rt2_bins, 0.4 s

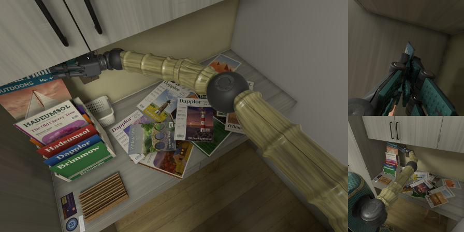R 998 239 475, -7 97 24, 100 8 -3, 3. Base. Camera 340 66 909, 52 -20 -83, -46 -89 -7

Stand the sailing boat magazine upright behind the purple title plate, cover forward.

0 130 124 110 127 129 125 254 128 128 128
